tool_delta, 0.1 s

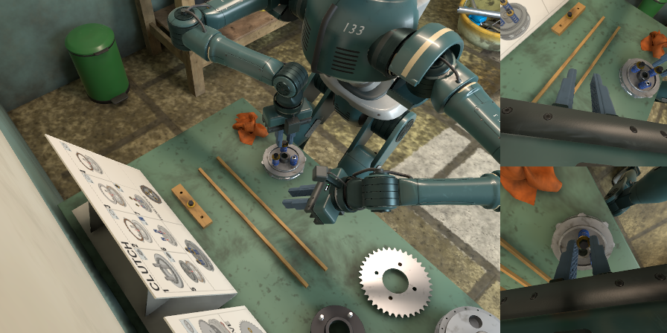R 90 824 675, 0 100 0, 95 0 31, 19. L 92 761 462, -69 64 33, 44 1 90, 22. Base. Camera 889, 0 81 58, 100 0 0

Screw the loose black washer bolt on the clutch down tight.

R500500500500500537481 B500500500
